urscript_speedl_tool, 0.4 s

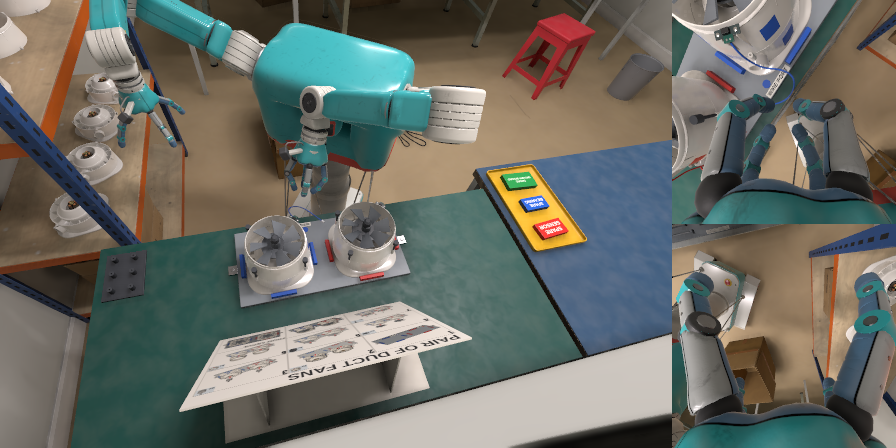R -433 617 667, 1 100 0, -76 0 66, 126, tips 0 -85 115, 85 0 115, 0 85 115, -86 0 115. L -38 660 527, -16 90 -41, -99 -17 1, 32, tips 0 22 123, 23 0 124, 0 -23 123, -22 0 123. Base. Camera 764, 5 84 54, 100 -6 0

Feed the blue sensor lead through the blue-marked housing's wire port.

speedl(in_tool([0.000, 0.000, 0.000, 0.00, 0.00, 0.00]), a=5) # right
rq_move(0) # right
set_thumb([0.000, 0.000, 0.000]) # right
set_index([0.000, 0.000, 0.000]) # right
set_middle([0.000, 0.000, 0.000]) # right
set_ring([0.000, 0.000, 0.000]) # right
speedl(in_tool([-0.018, -0.034, 0.042, -0.15, 0.21, -1.02]), a=5) # left
rq_move(192) # left
set_thumb([0.000, 0.000, 0.000]) # left
set_index([0.000, 0.000, 0.000]) # left
set_middle([0.000, 0.000, 0.000]) # left
set_ring([0.000, 0.000, 0.000]) # left
set_base([0.000, 0.000, 0.000])
